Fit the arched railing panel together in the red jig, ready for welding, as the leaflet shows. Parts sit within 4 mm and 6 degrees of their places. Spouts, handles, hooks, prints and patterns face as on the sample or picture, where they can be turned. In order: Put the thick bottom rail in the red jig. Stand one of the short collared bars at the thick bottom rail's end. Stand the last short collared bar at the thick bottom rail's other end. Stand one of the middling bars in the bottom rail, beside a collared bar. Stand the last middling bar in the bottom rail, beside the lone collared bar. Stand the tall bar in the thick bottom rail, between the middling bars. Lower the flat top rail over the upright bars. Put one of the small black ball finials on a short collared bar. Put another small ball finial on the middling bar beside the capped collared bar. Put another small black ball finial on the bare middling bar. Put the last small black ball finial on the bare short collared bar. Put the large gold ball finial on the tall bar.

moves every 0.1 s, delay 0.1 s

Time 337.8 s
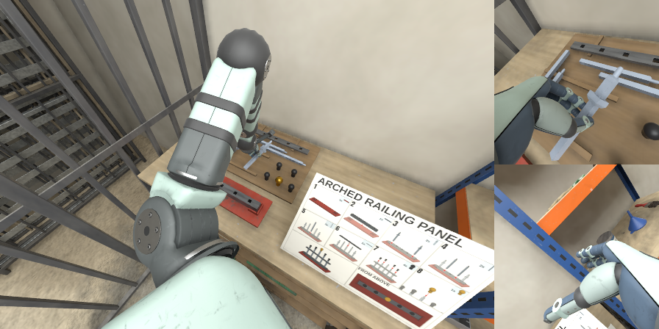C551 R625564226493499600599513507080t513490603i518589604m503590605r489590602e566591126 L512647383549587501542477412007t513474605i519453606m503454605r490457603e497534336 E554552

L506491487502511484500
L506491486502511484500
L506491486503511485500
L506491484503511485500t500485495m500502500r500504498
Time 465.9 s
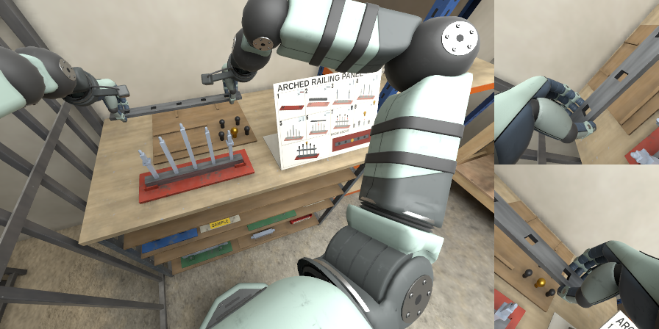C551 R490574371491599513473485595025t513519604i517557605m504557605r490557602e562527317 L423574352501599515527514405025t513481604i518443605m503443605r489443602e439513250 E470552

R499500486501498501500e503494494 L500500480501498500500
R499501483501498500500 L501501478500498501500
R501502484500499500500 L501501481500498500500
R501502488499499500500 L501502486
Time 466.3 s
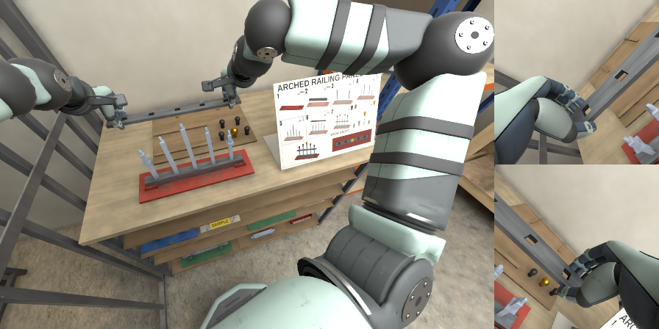C551 R489575366490599513470484594025t513519604i517557605m504557605r490558602e563525315 L423575345500599515530515406025t513481604i518443605m503443605r489443602e440509244 E470552

R500501493 L501501492
R500499497
hold
hold
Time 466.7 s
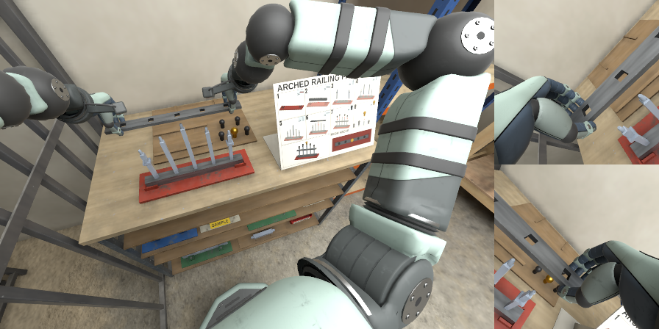C551 R490576363490599512469485594025t513519604i517557605m504557605r490557602e564525315 L423576341501599515530515406025t513481604i518443605m503443605r489443602e440508242 E470552

hold
R500499497 L500500498
R500501498 L500501498
R499503498 L499503498
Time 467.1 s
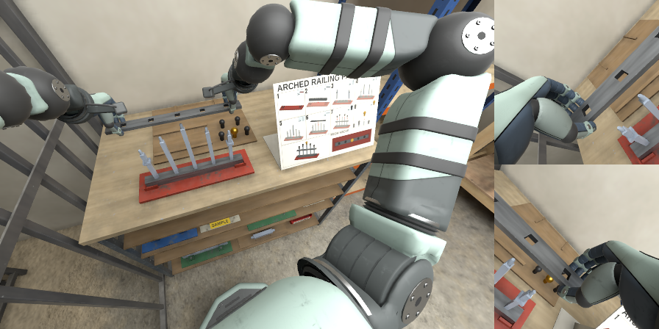C551 R490576363490599512469485594025t513519604i517557605m504557605r490557602e564525315 L423576341501599515530514406025t513481604i518443605m503443605r489443602e440508242 E470552

R499503498 L499504498
R500503498501500500500 L500504498
R500503498 L500503498
R500504498 L500503498
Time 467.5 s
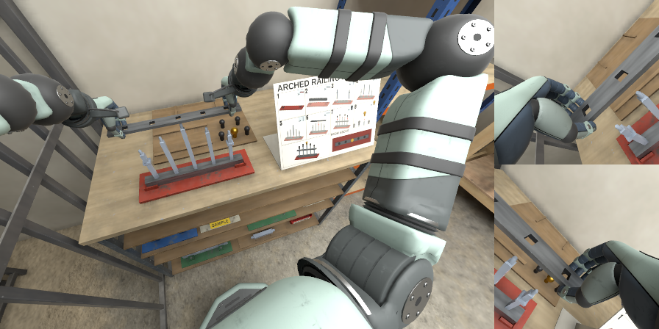C551 R490578363490599513469485594025t513519604i517557605m504557605r490557602e564526315 L423578341501599515530514406025t513481604i518443605m503443605r489443602e440508243 E470552

R500504498 L500504498
R500503498 L500504498
R500503498 L500504498
R500504498 L500504498
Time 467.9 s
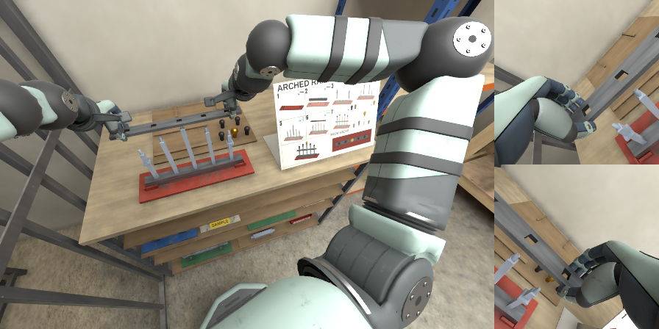C551 R490581363490599513469485594025t513519604i517557605m504557605r490557602e564527316 L423581341501599515530515406025t513481604i518443605m503443605r489443602e439509243 E470552

R500504498 L500504498
R500503498 L500504498
R500503498 L500503498
R500503498t502520495i500491498m499495498 L500503498
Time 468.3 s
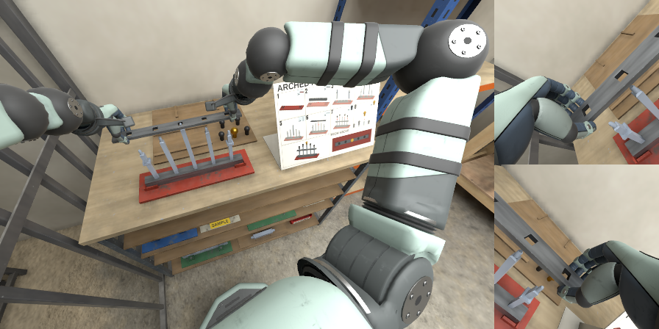C551 R490583363490599513469485594025t513519604i517557605m504557605r490557602e564527316 L423583341501599515530514406025t513481604i518443605m503443605r489443602e439509244 E470552

R500504498 L500504498
R499504497 L500504498
R499503498 L500504498
R500503498 L500504498
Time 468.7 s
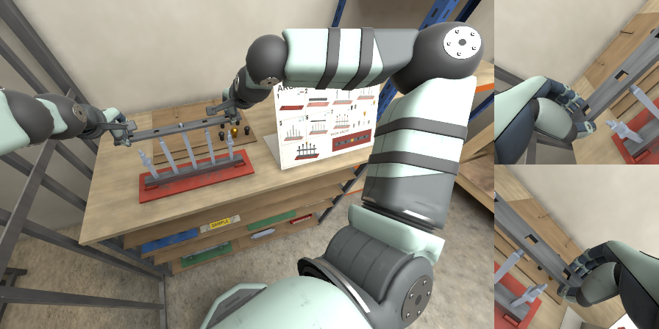C551 R489586363490599513469485594025t513519605i517557605m502557605r490558602e564528317 L423586341501599515530515406025t513481604i518443605m503443605r489443602e439510245 E470552

R500503498 L500504498
R500504498 L500503498
R500504498 L500503498
R500504498 L500504498
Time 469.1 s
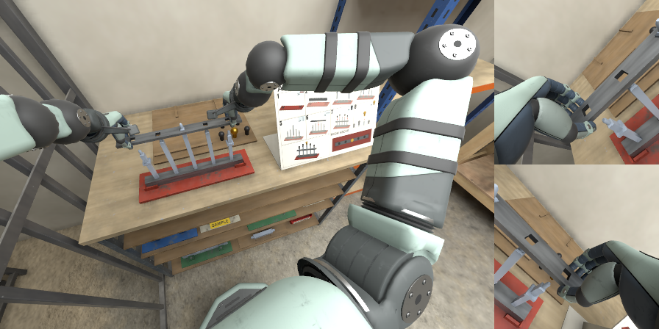C551 R490588363490599513469485594025t513519605i517557605m502557605r490558602e564529318 L423588341501599516530515406025t513481604i518443605m503443605r489443602e438511246 E470552

R499503498 L500504498
R499503498 L500504498
R500503497 L500503498
R500503497 L500503498
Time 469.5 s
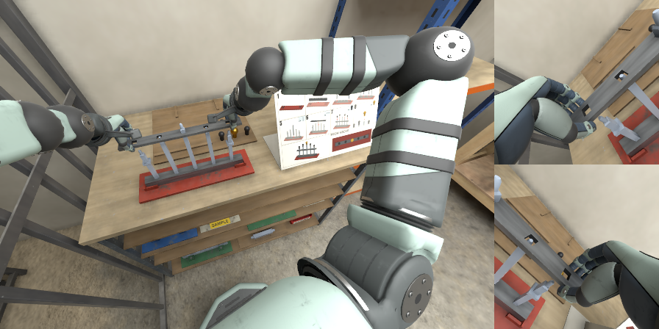C551 R489591363490599513469485594025t513519605i517557605m502557605r490558602e564530318 L423591341501599515530515406025t513481604i518443605m503443605r489443602e438511247 E470552

R500503498 L500504498
R499504498 L500504499
R499504498 L500503499
R499503498 L500503498
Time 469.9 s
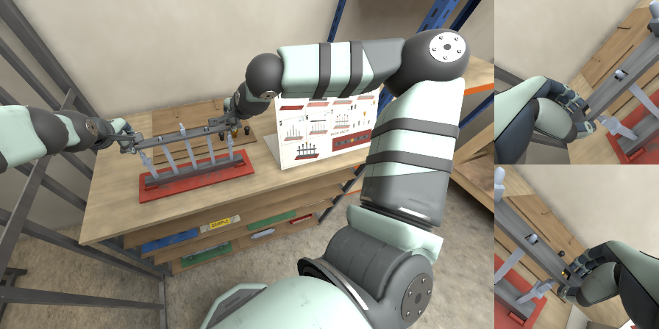C551 R489593363490599513469485594025t513519605i517557605m502557605r490557602e564531319 L423593342501599515530515406025t513481604i518444605m503443605r489443602e438512248 E470552

R500503498 L501504498
R500504498 L501504498
R500504498 L500504498
R499503498 L500504498
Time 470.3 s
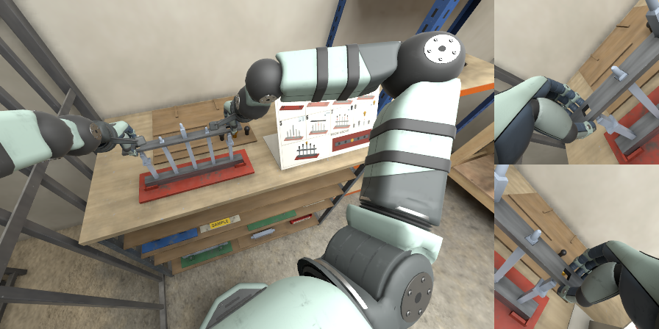C551 R490596363490599513469485594025t512519605i517557605m502557605r490557602e564531320 L423596342501599515530515406025t512481604i518443605m503443605r489443602e438513250 E470552

R499503498 L500504498
R500504498 L500504498
R500504498 L500504498
R499503498 L500503498
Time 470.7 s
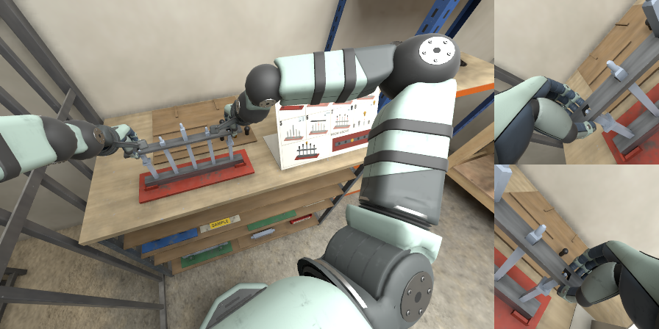C551 R490598363490599512469485594025t512519605i517557605m502557605r490557602e563532320 L423598341501599515530514406025t513481604i518443605m503443605r489443602e437514251 E470552

R499503498 L500503498
R500503497 L500504498
R500503497 L501504498
R500504498 L501503499
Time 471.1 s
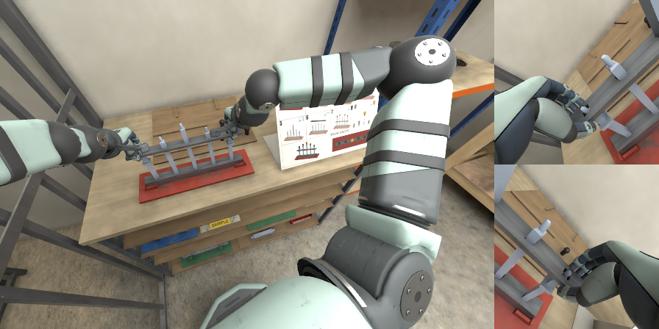C551 R490600362490599513469485594025t512519605i517557605m502557605r490557602e563533321 L423601341501599515530514406025t512481604i518444605m503443605r489443602e437515252 E470552

R499504498 L500503499
R499503498 L500504498
R499503498 L500504498
R499504498 L500504498
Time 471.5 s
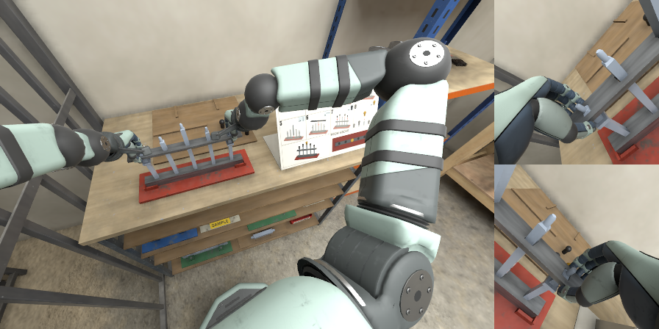C551 R489603363490599513469485594025t512519605i517557605m502557605r490558602e563534322 L423603341501599515530515406025t512481604i518443605m503443605r489443602e437516253 E470552

R500504498 L501504499
R500503498 L501504499
R499503498 L500503498
R499503498 L500503498
